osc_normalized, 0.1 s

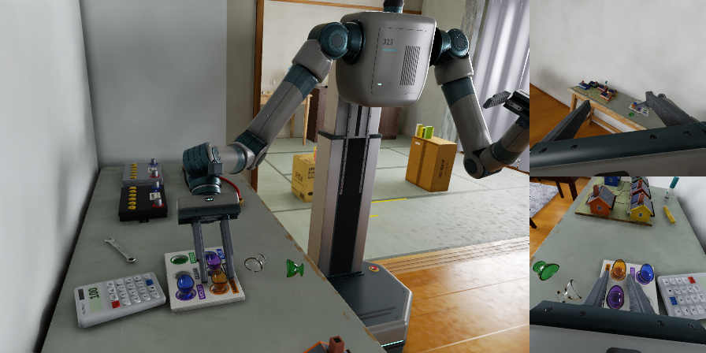R 560 -693 28, 71 0 -71, 0 -100 0, 42. L 568 0 328, 38 -92 -7, -83 -37 43, 128. Camera 1162 -811 443, -90 31 -32, 31 95 4

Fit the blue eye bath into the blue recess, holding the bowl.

[0.000, 0.000, 0.075, 0.000, 0.000, 0.000, 0.35, 0.000, 0.000, 0.000, 0.000, 0.000, 0.000, -1.00]
